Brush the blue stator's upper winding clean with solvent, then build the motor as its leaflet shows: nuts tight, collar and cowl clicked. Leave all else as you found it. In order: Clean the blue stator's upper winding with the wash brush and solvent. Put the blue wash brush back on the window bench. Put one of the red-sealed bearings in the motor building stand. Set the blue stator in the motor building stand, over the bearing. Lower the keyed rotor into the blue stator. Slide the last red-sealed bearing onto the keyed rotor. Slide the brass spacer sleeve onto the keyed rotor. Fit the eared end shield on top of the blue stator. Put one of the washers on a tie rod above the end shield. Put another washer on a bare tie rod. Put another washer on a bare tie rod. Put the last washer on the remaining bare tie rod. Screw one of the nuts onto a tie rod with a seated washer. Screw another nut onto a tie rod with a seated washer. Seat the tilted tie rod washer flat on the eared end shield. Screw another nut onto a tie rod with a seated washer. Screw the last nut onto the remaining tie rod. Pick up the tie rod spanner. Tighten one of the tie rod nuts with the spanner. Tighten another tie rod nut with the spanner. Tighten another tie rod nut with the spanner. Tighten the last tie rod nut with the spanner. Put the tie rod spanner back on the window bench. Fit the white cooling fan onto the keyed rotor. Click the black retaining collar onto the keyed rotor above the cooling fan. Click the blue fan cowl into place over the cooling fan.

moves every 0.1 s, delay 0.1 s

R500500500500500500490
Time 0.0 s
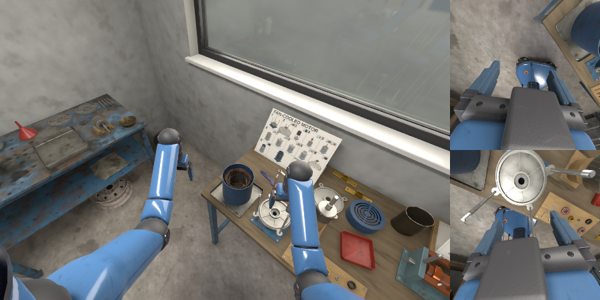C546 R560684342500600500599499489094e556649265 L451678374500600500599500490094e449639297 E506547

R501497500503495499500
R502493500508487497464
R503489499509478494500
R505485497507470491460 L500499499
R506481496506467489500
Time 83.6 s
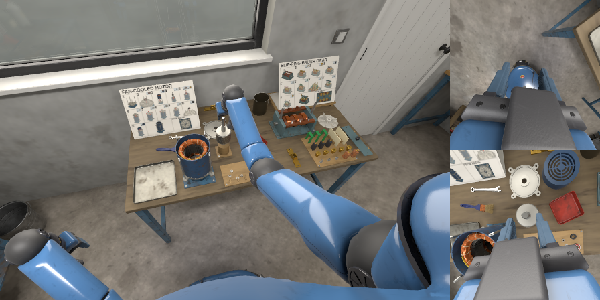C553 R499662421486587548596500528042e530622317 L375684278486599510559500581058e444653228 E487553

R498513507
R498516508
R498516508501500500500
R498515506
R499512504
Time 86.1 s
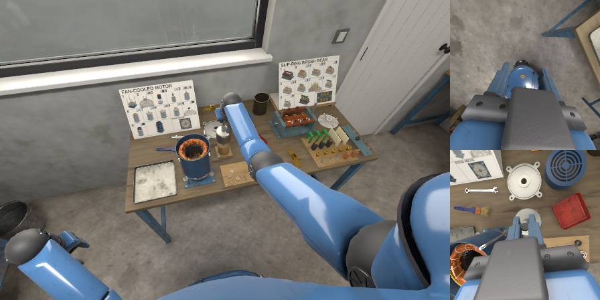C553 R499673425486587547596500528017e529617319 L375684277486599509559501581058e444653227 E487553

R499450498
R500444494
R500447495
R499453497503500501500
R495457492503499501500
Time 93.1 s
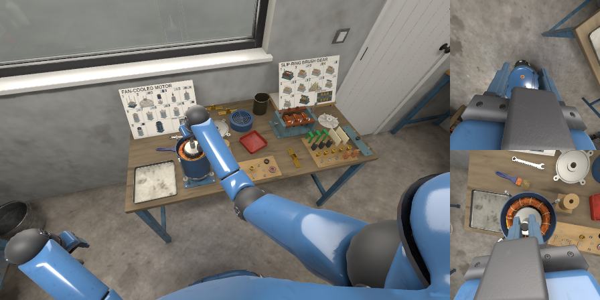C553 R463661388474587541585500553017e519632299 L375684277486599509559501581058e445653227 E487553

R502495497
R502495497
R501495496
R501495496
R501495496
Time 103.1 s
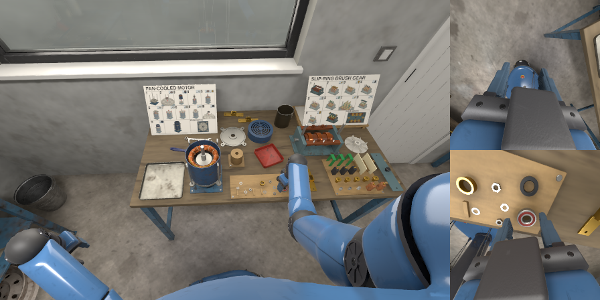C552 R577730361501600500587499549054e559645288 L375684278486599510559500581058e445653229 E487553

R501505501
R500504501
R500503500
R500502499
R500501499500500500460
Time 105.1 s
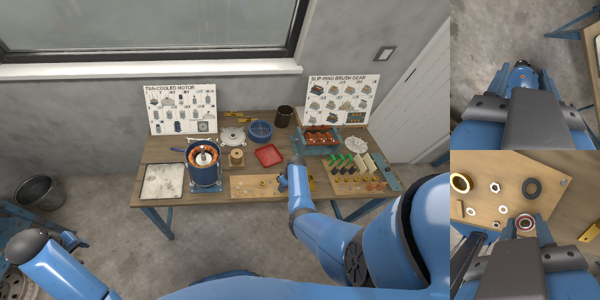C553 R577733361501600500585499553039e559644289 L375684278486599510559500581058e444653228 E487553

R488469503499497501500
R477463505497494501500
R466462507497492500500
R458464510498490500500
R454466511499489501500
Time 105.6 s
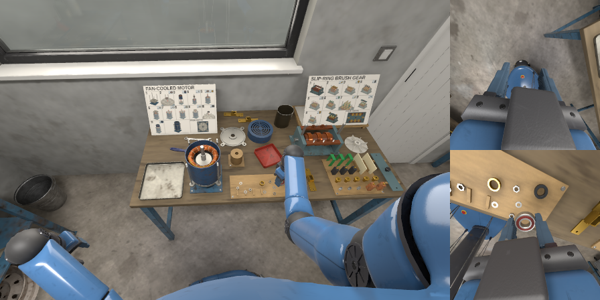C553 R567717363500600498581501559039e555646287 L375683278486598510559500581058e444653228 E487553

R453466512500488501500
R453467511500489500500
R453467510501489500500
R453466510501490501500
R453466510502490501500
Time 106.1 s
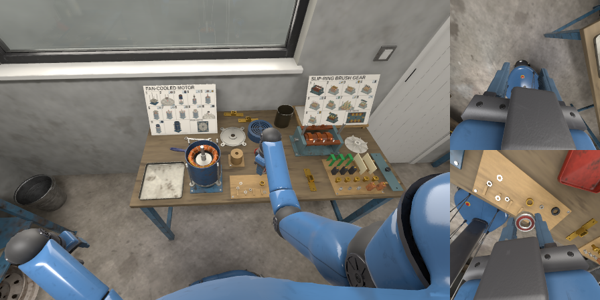C553 R542698369501600498567501575038e547644291 L375684278486599510559500581058e444653228 E487553

R454466510502490501500
R454466508502490501500
R453466508503491501500
R452467507503491501500
R451469506502490501500
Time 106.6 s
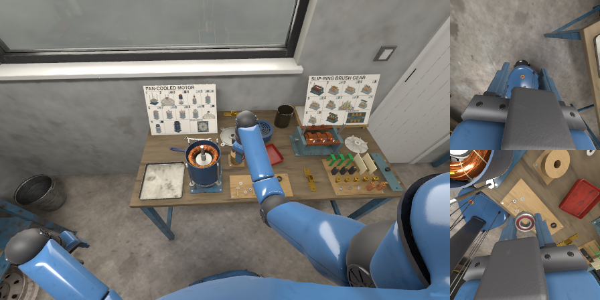C553 R516680375500600503552498586038e537639298 L375684278486599510559500581058e444653228 E487553

R451471505501489501500
R449473505501489500500
R449476504500490500500
R454482503499491500500
R462489502498492500500
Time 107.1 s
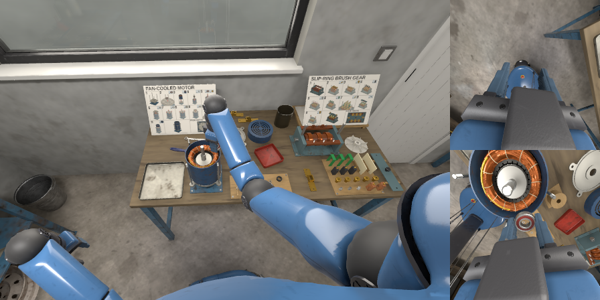C553 R488664378499600505534496594038e523629306 L375684278486599510559500581058e444653228 E487553

R476498501498494499500
R488505500498497499500
R496505500
hold
R500499500500500500500
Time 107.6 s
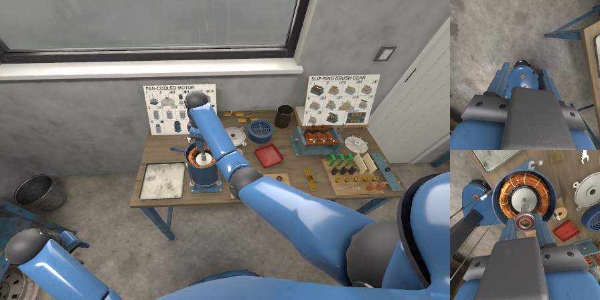C553 R476663378500600501525499597038e516622310 L375684278486599510559500581058e444653228 E487553

hold
hold
hold
R500501500
R500503500
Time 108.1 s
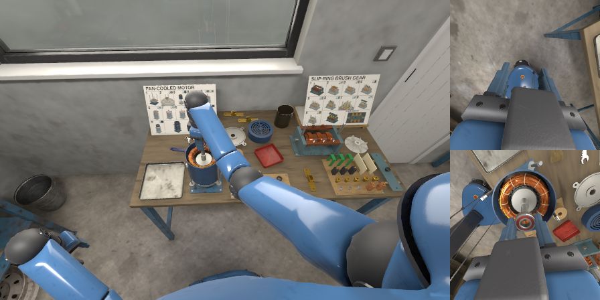C553 R476663378500600501525499597038e515622310 L375684278486599510559500581058e444653228 E487553

R499504499499500500500
R499504499
R499504500
R500505500
R500505499
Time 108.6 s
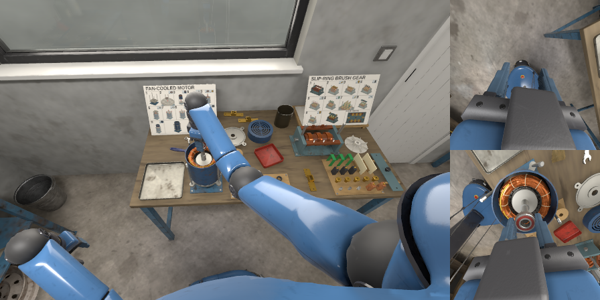C553 R476666378500600500525500597038e515622311 L375684278486599510559500581058e444653228 E487553

R500505500
R500505500
R501505500
R501505500
R500505500
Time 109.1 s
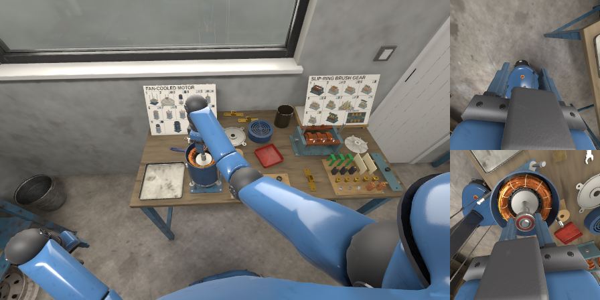C553 R476669378500600500525500597038e515622310 L375684278486599510559500581058e444653228 E487553

R500505500
R500505499
R500505499
R500505500
R500504500
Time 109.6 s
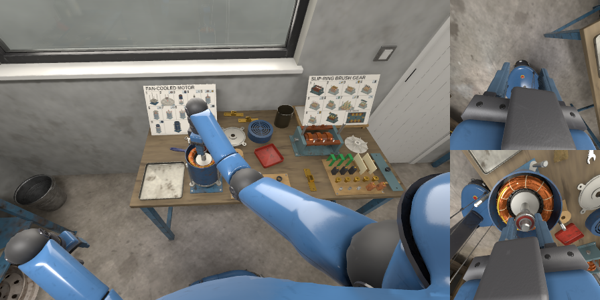C553 R476672378500600500525500597038e516623310 L375684278486599510559500581058e444653228 E487553

R500504500
R501505500
R501505500
R500505499
R500505499
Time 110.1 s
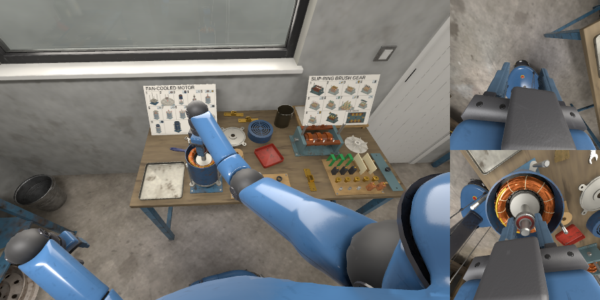C553 R476675378500600500525500597038e516623310 L375684278486599510559500581058e444653228 E487553

R500505500
R501505500
R501505500
R500505499500500500512
hold
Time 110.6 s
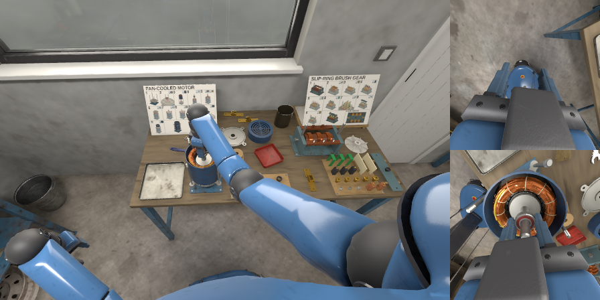C553 R476678378500600500525500597038e516623309 L375684278486599510559500581058e444653228 E487553

hold
hold
hold
R500500500
hold
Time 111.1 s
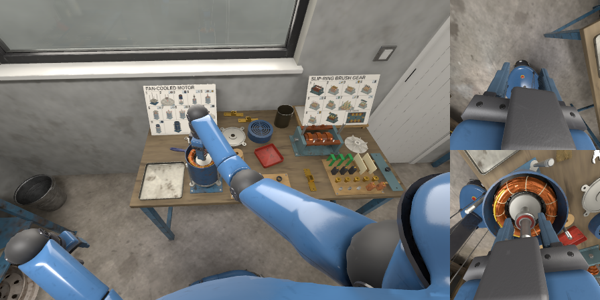C553 R476679378500600500525500597050e516624309 L375684278486599510559500581058e444653228 E487553

hold
R500492500
R501484500500500499500
R507485499498502498500
R514490497496504498500
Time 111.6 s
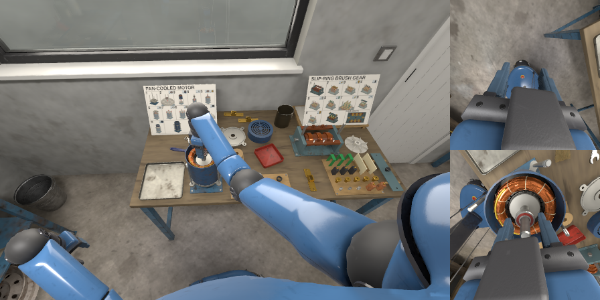C553 R476675378501600500525500597050e516623309 L375684278486599510559500581058e444653228 E487553

R528494496497508499500
R541498496499512499496
R550503495500515500500
R554507495501517500494
R554514496501520500500
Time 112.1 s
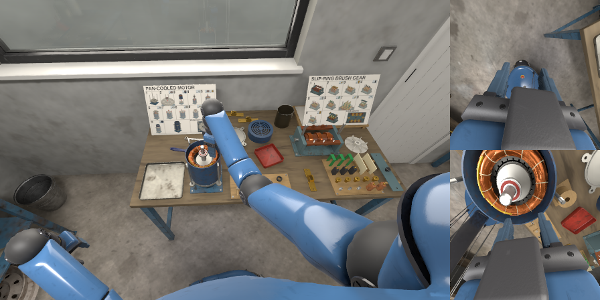C553 R493673376502600496542502591050e525630307 L375684278486599510559500581058e445653228 E487553

R551521497501522500500
R547528498501523499500
R544534498500524499496
R541538497500525499500
R540539496500525499500
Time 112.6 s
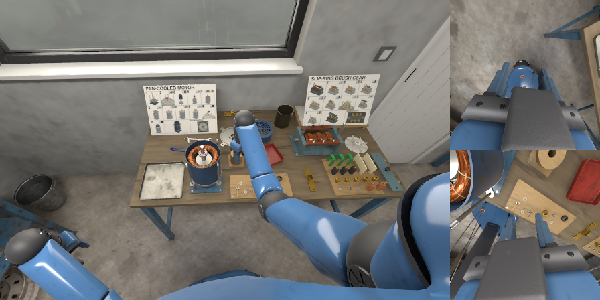C553 R521686375501600497576501565040e538639299 L375684278486599510559500581058e444653228 E487553

R540538495500526499500
R540538492500527499500
R538539491501526500500
R535539491502523500500
R525536493502517499500
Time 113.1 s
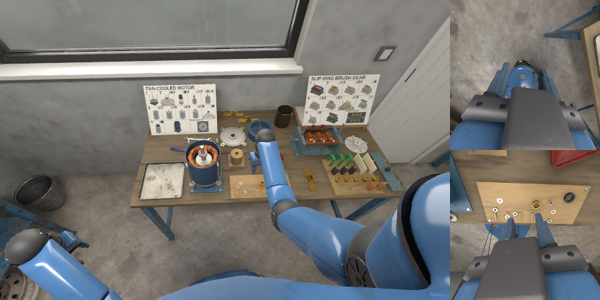C553 R542708371500600497598501521040e547643293 L375684278486599510559500581058e444653228 E487553

R515532496503510499500
R507525499502504500500
R502518500501501500500
R499509501
hold
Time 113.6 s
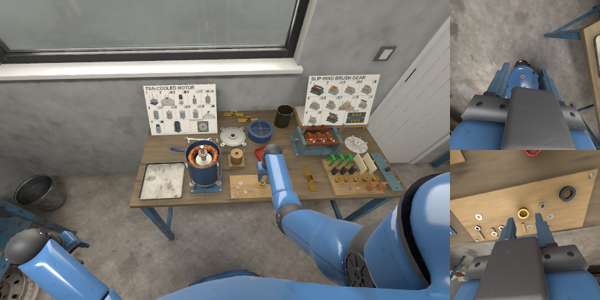C553 R551724369500600500600500503040e550643292 L375684278486599510559500581058e444653228 E487553

hold
hold
R499508499
R498516499
R499517499
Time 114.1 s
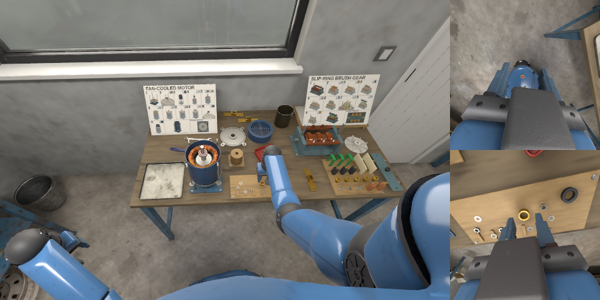C553 R550726369500600500600500503040e550643293 L375684278486599510559500581058e444653228 E487553

R499515500
R500512500
R500507500
R500503499
hold
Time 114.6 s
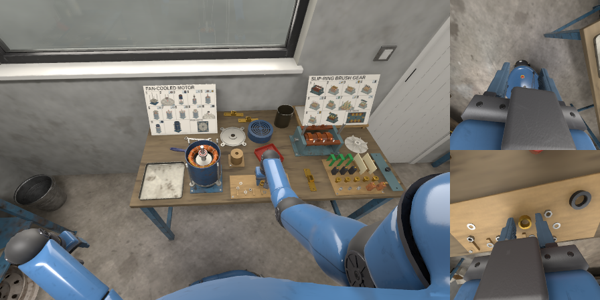C553 R550734369500600500600500503040e550641296 L375684278486599510559500581058e444653228 E487553

R500500500500500500460
hold
R500500500
hold
hold
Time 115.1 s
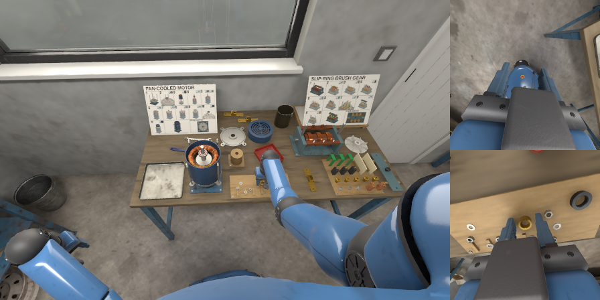C553 R550734369500600500600500503034e550641296 L375684278486599510559500581058e444653228 E487553

hold
hold
hold
R500489500
R498477500499500500500
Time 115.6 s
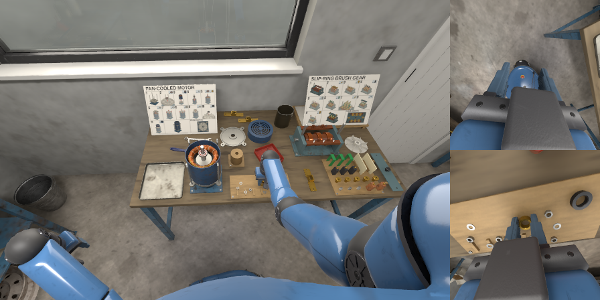C553 R550734369500600500600500503024e550641296 L375684278486599510559500581058e444653228 E487553

R489466501498498500500
R479458504498495500500
R468456505498493500500
R460457507499491500500
R458457508500490500500
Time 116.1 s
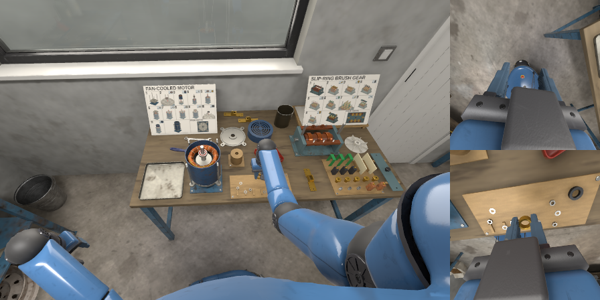C553 R541715370501600498600500509024e546643293 L375684278486598510559500581058e444653228 E487553

R458457507500490501500
R459455506501491501500
R461454505501491501500
R461454504502491501500
R460455504502491501500
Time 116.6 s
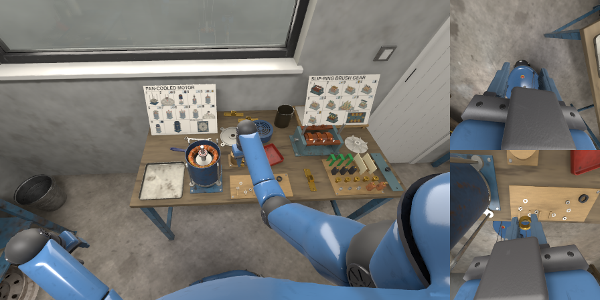C553 R519691374500600500596500527024e538640297 L375684278486599510559500581058e444653228 E487553

R458457505502491501500
R455460505502491501500
R452464505502491501500
R450469505501491501500
R453478505500492501500
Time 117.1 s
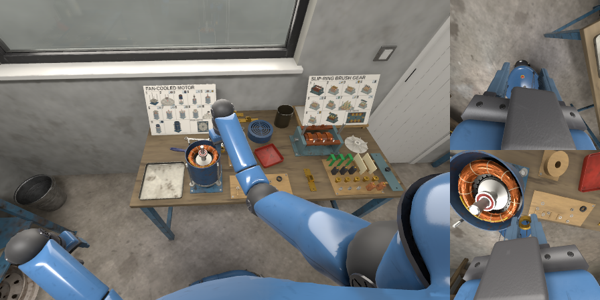C553 R494668377498600504590500543024e526632304 L375684278486599510559500581058e444653228 E487553

R459487504499493500500
R473499502498495499500
R487507501497498498500
R496506500
hold
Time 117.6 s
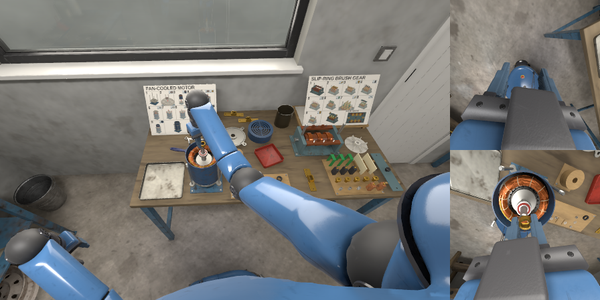C553 R476664379500600501585500553024e516622311 L375684278486599510559500581058e445653228 E487553

hold
hold
hold
R500502499
R500504499
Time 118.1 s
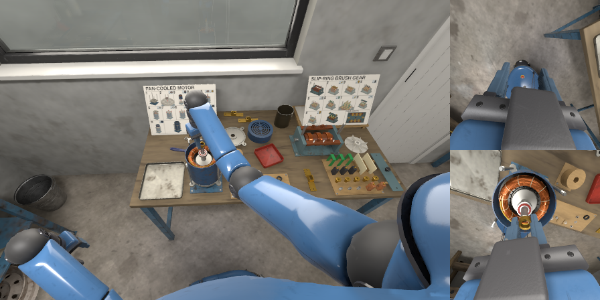C553 R476664379500600501585500553024e515622311 L375684278486599510559500581058e444653228 E487553

R500505500
R500505500
R500505500
R500505499
R500505499
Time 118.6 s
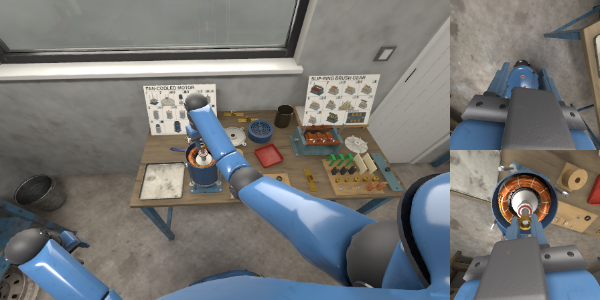C553 R476667378500600500585500553024e515622310 L375684278486599510559500581058e444653228 E487553

R500505500
R501505500
R501505500
R500505499
R500505499
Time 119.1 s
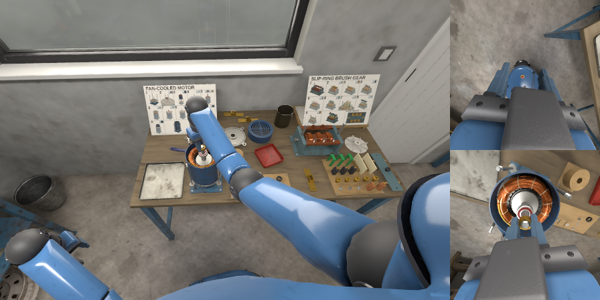C553 R476670378500600500585500553024e516623310 L375684278486599510559500581058e444653228 E487553

R500505500
R501505500
R501505500
R501506499
R500505499
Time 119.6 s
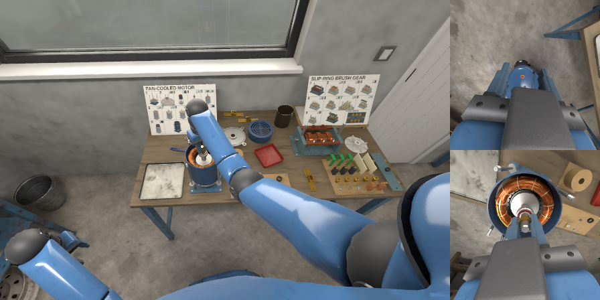C553 R476673378500600500585500553024e516623309 L375684278486599510559500581058e444653228 E487553

R500505500
R501505500
R501505500
R500505499500500500512
hold
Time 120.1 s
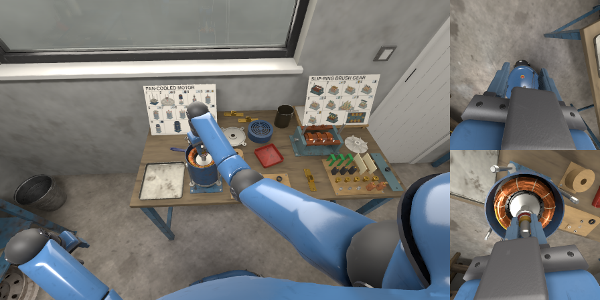C553 R476676378500600500585500553024e516624309 L375684278486599510559500581058e444653228 E487553

hold
hold
hold
hold
hold
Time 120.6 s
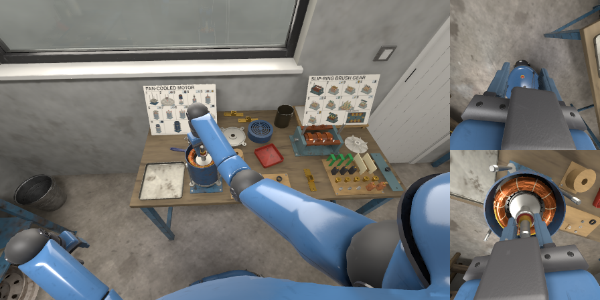C553 R476676378500600500585500553036e516624309 L375684278486599510559500581058e444653228 E487553

hold
R500491500
R501484500
R505484496499499499500
R511488491498499499507
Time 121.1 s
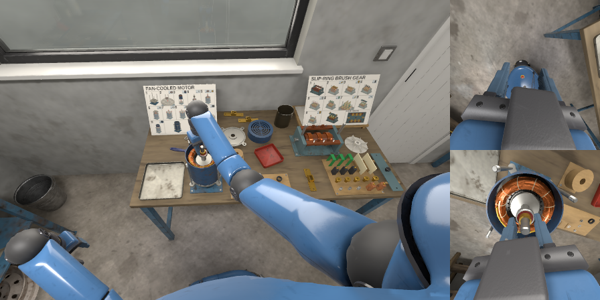C553 R476673378500600501585500553036e516624309 L375684278486599510559500581058e444653228 E487553

R523493488500499500500
R535496488502498501514
R546501496503498501500
R551507506502498501521
R552513513
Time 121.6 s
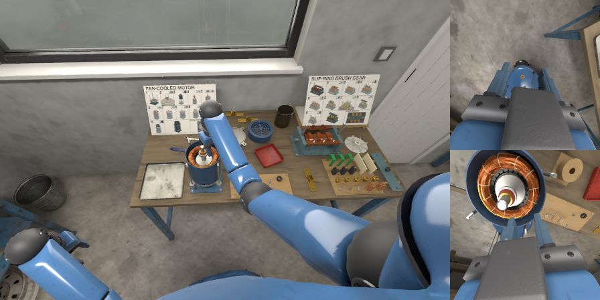C553 R491669374499600502583499555036e525632303 L375684278486599510559500581058e444653228 E487553

R551518515499499499520
R548524513
R545530507500499499500
R541535500500498499500
R537538493
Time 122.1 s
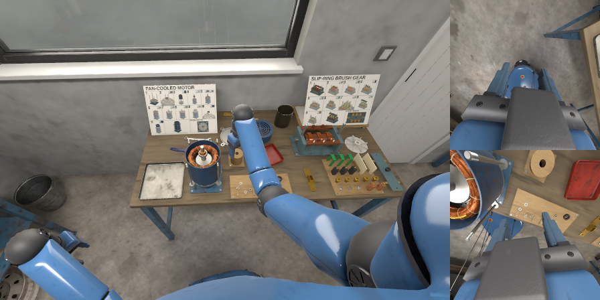C553 R518681380499600502582500557064e537636302 L375684278486599510559500581058e444653228 E487553

R532539489499499500500
R526537488499499500503
R519529490
R512519492500500499500
R506509496
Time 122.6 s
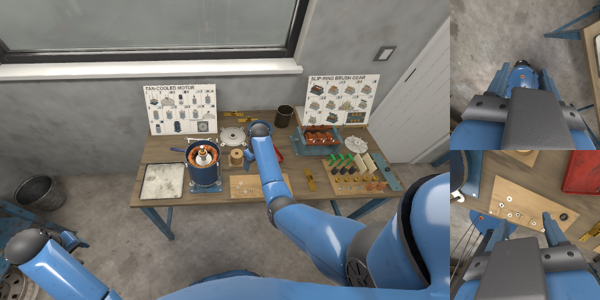C553 R534701375499600500581500559067e544641296 L375683278486599510559500581058e444653228 E487553

hold
hold
hold
hold
hold
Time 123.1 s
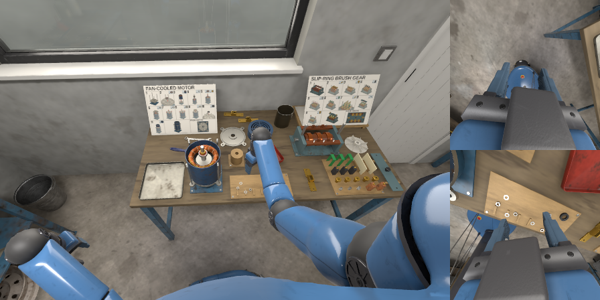C553 R536703374500600500581500559067e545642294 L375684278486599510559500581058e444653228 E487553

B501499500
B503498502
B506496505
R500500501499500500500 B511493509
B516490512
